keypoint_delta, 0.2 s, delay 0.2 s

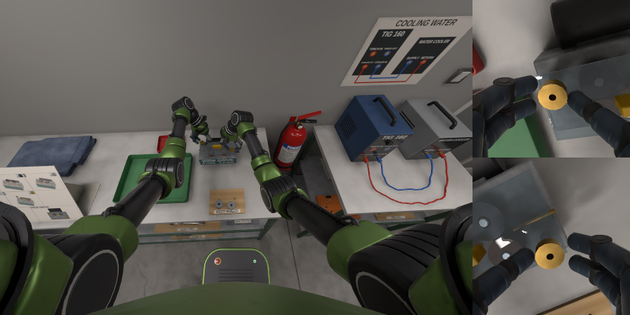R -22 759 543, 10 99 -3, 96 -10 -27, 30, tips 0 -24 145, 12 23 146, -12 23 146. L -190 758 590, -10 99 3, 95 10 -30, 27, tips 0 23 145, 12 -21 146, -12 -21 146. Base. Head 0 57. Camera 1724, 0 84 54, 100 0 0

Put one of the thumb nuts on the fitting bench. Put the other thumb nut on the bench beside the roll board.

R504502505506500521473500459t500501500i500500500m500500500 L496501495493500481526500538t500500500i500499500m500498500 B500500500 E499499
